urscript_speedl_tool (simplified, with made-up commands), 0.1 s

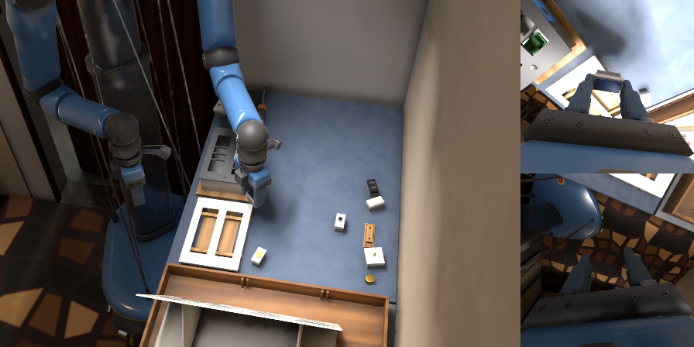R -313 1224 1013, 0 100 0, 34 0 -94, 53. L -19 1285 1051, 0 100 0, 59 0 -81, 44. Base. Camera 2214, 0 75 66, 100 0 0

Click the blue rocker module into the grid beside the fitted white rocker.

right: speedl(in_tool([0.000, 0.000, 0.000, 0.00, 0.00, 0.00]), a=5)
right: rq_move(112)
left: speedl(in_tool([0.086, -0.162, -0.057, -0.01, 0.02, -0.94]), a=5)
left: rq_move(161)
set_base([0.000, 0.000, 0.00])
